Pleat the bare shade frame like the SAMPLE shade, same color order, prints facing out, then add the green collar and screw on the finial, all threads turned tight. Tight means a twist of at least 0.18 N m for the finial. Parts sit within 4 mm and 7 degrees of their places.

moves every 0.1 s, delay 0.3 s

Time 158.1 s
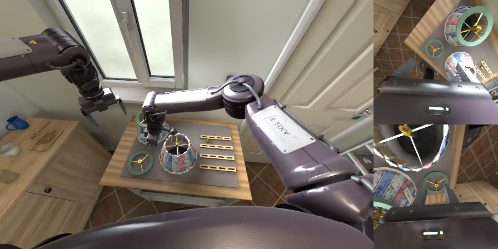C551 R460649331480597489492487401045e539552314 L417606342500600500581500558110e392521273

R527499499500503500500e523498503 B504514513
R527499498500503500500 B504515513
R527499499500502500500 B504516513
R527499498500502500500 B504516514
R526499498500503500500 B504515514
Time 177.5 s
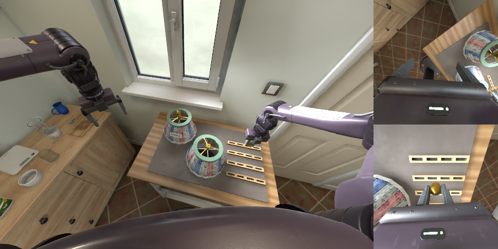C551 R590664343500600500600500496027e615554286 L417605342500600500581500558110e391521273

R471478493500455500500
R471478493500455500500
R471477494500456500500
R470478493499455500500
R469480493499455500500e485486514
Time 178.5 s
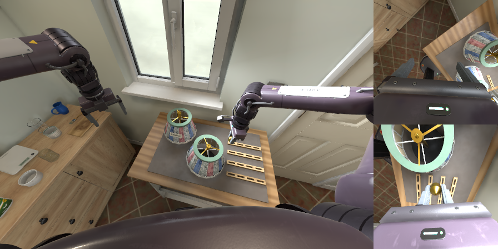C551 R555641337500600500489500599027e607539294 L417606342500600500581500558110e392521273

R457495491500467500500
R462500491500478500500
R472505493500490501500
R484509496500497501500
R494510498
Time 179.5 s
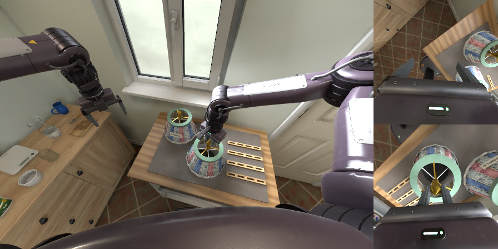C551 R529642332500600500428500569027e589537306 L417605342500600500581500558110e392521273

hold
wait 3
R501500498
R502500499
hold
hold
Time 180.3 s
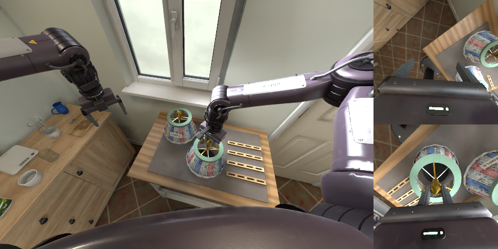C551 R529642332500600500428500569027e589537306 L417605342500600500581500558110e392521273

hold
R502500499
R503502500
R502504500
R501506499e494501503
R500507499
R501506499500504500500
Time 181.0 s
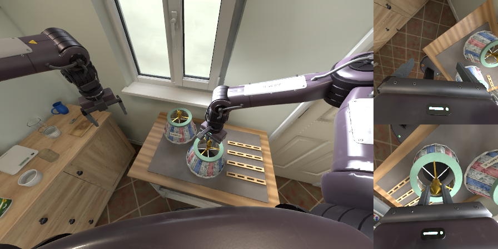C551 R530643332500600500428500569027e590537306 L417605342500600500581500558110e392521273

R501503498500523500500
R502501498500544499500
R502501498500554500500
R502501498500555500500
R502501498500555500500
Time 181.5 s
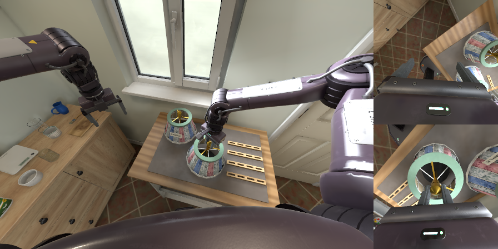C551 R530646332500600500447500585027e590540307 L417605342500600500581500558110e392521273

R501501498500555500500e500509501
R501501498500555500500
R501501498500556500500
R501501498500556500500
R501501498500555500500
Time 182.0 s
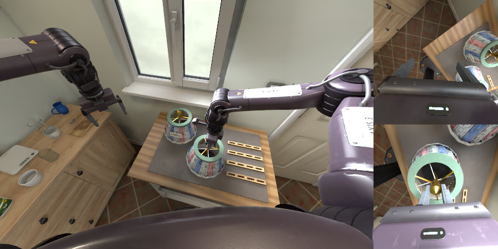C551 R530646332500600500546500589027e593546306 L417606342500600500581500558110e392522273

R501501499500555500500e500509500
R501501499500556500500
R501501499500556500500e497501502 Le504500504
R501501499500555500500e497498501
R501501499500555500500
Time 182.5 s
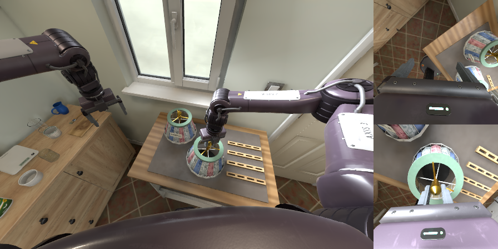C551 R530646332500600500600500504027e594552306 L417606342500600500581500558110e392522273

R501501499500556500500e499503501
R501501499500555500500e497497502
R502501499500555500500
R502501499500555500500e498501501 Le503501504
R502501499500555500500e497499501 Le503502503
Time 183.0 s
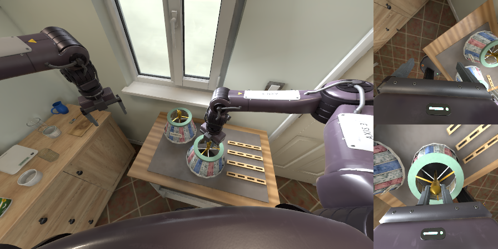C551 R530646332500600500552500415027e594551306 L417605342500600500581500558110e392521273

R502501499500555500500
R502501499500556500500e498500501 Le503500503
R502501499500556500500
R502501499500555500500e500504501
R502501499500555500500
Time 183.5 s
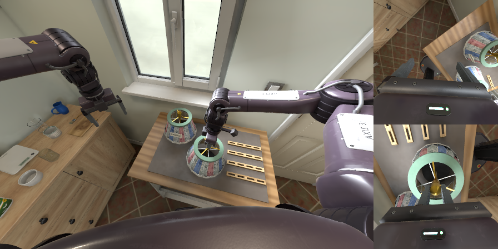C551 R530646332500600500452500412027e594551306 L417606342500600500581500558110e392521273

R502501499500551500500
R502501499500532500500
hold
R502501499500502500500
hold
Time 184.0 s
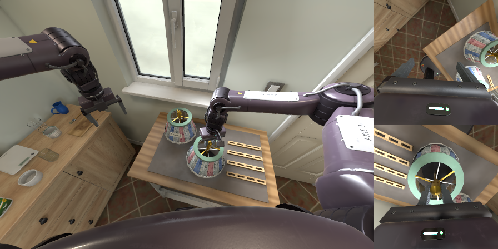C551 R530646333500600500400500491027e594554305 L417605342500600500581500558110e392521273

hold
R502501499500499500510
R502501499500499500508
hold
R501501499
R500499498500496500500
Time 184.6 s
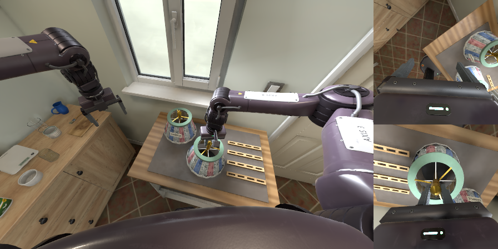C551 R530646333500600500400500496027e595554305 L417605342500600500581500558110e392521273

R500498498500477500500e496494503
R500498497500458500500
R500498498500449500500
R501499499500447500500e497491503
R501499499500447500500 Le501502504
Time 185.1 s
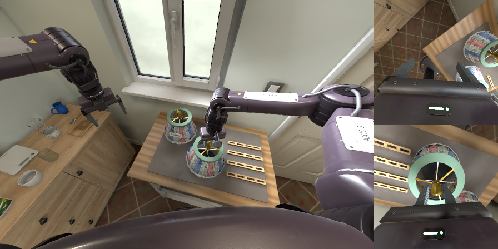C551 R530646332500600500404500472035e594552305 L417605342500600500581500558110e392521273

R501500499500447500500e494491503
R500500499500447500500
R500499499500447501500
R501500498500447501500e496491501
R501499499501448500500
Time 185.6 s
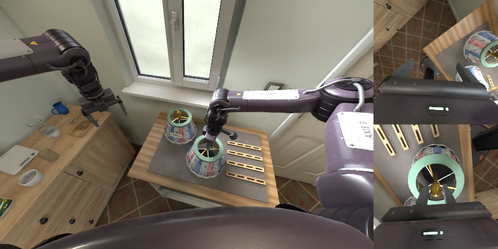C551 R530647332500600500473500404035e592549306 L417606342500600500581500558110e392522273

R500498499501447500500
R500499499500447500500e494488502
R500500499500447500500
R501499499500447500500
R501499498500447500500
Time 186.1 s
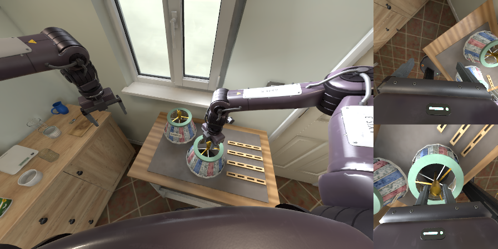C551 R530646332500600500567500426035e591542307 L417605342500600500581500558110e392521273

R500499498500447500500e492489502
R500499499500447500500
R501499499500448500500e497498501
R501500499500448500500
R501500499500447500500e500503501
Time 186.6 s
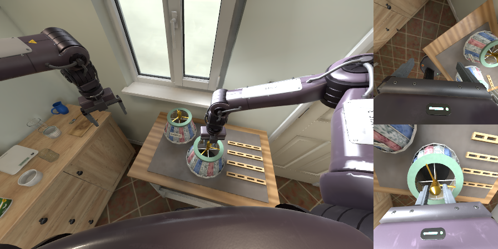C551 R530646332500600500598500518035e588536307 L417605342500600500581500558110e392521273

R500499499500447500500
R501500498500447500500e499501501
R500499499500447500500
R500499499500447500500e498499501
R500499499500447500500e500503501
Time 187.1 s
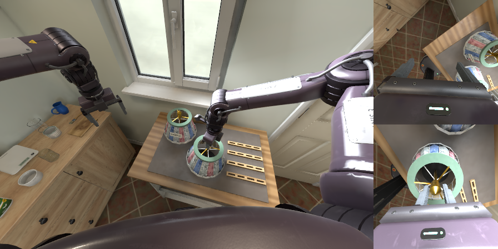C551 R530646332500600500537500593035e588536307 L417605342500600500581500558110e392521273

R501500498500447500500
R501500499500447500500
R501499499500451500465
R501499499499470500500
hold
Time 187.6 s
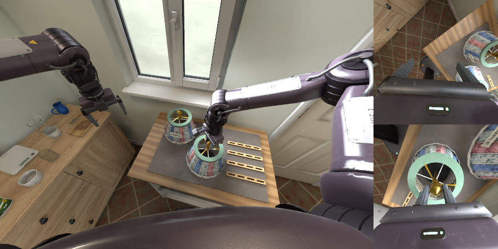C551 R530646332500600500441500581035e587535307 L417606342500600500581500558110e392522273

R500500499500498500500
hold
hold
R501500498500504500500
R501500498500524500500
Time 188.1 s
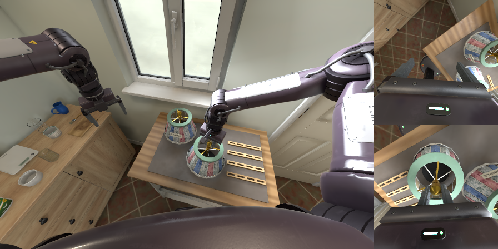C551 R530646332500600500415500553027e586533307 L417606342500600500581500558110e392522273

R501500498500545500500
R501500498500553500500
R501500498500554500500e503512501
R501500498500555500500
R501500499500555500500
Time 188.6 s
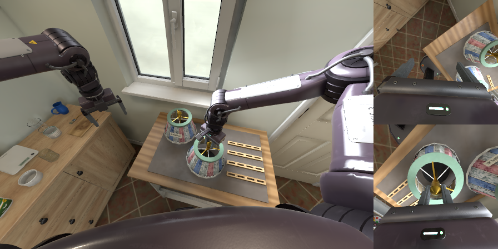C551 R530646332500600500447500585027e588537307 L417606342500600500581500558110e392522273

R501500499500554500500
R501500499500554500500e500509501
R501500499500555500500
R501500499500555500500
R501500499500555500500
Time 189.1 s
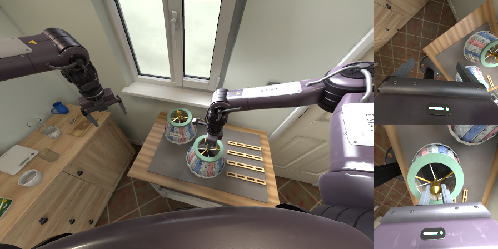C551 R530646332500600500547501588027e591543307 L417606342500600500581500558110e392521273

R501500499500555499500
R501500500500555499500e500509501
R502500500500554500500
R502500500500555500500
R502500500500555499500e499508502
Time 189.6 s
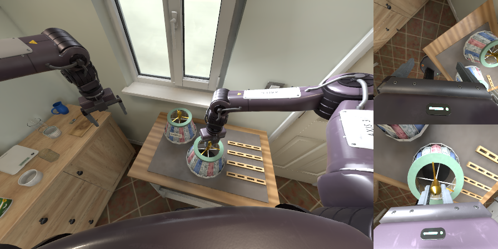C551 R530646332500600500600500504027e593549306 L417605342500600500581500558110e392522273

R502500499500555499500e498500501
R502500499500554500500e497497502 Le502500503
R502500499500554499500
R502500499500555499500e498501502
R503500499500555500500e497497501 Le503501504
